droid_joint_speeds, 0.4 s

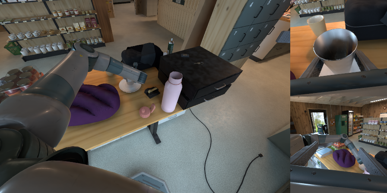R joints 52 31 9 117 -54 88 1, 448 -190 609, -8 99 -7, 98 6 -20, 128. L joints 85 31 -125 81 -147 80 128, 785 427 107, 54 67 -51, 78 -63 -1, 81. Torso joints 824. Camera 130 28 706, 61 23 -76, 36 -93 0

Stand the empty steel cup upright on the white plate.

[0.00, 0.00, 0.00, 0.00, 0.00, 0.00, 0.00, 0.00, -0.01, 0.00, 0.01, -0.01, 0.00, 0.01, 0.00, 0.44, 0.000]
